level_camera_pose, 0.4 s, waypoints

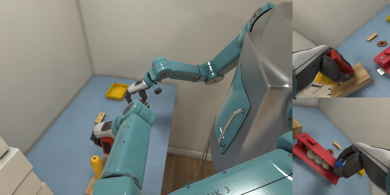R -45 538 606, 0 100 0, -98 0 21, 25, tips 15 25 124, 24 65 125, 7 65 124. L -128 501 359, -5 100 8, 98 6 -21, 42, tips 15 -14 124, 24 -71 126, 7 -71 126. Base. Camera 657, 0 63 77, 100 0 0
R489635401500600500402500521025t500500500i500500500m500500500 L468625340495600508598506479042t500500500i500500500m500500500 B500500500

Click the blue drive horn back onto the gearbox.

R489635402500600500402500521056t500486500i500517500m500517500 L468625340495600508598506479065t500509500i500486500m499485499
